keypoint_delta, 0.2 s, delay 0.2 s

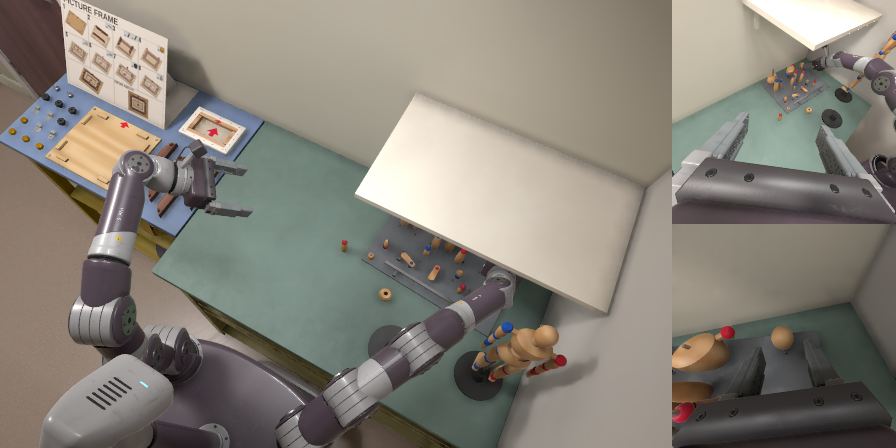R 471 1212 492, 39 64 66, 86 -1 -50, 55. L -197 887 515, 80 58 15, 19 -1 -98, 94. Base. Camera 1284, 0 90 44, 100 0 0

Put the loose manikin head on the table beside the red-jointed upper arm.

R502503506500501500500501499 L500500500 B500500500
